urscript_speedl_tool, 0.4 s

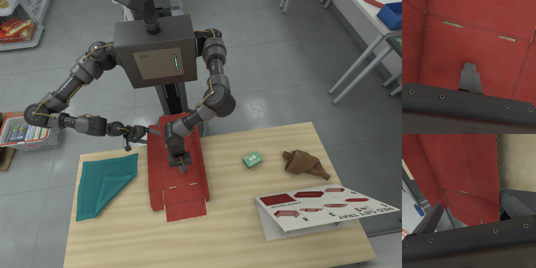R -288 944 460, 70 71 11, -70 71 -11, 110. L -119 978 284, 5 95 -31, -99 0 -16, 0. Base. Camera 995, -2 89 45, 100 2 0

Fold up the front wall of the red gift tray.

speedl(in_tool([0.007, -0.034, -0.016, 0.00, 0.00, 0.00]), a=5) # right
rq_move(1) # right
speedl(in_tool([0.000, 0.000, 0.000, 0.00, 0.00, 0.00]), a=5) # left
rq_move(255) # left
set_base([0.000, 0.000, 0.000])
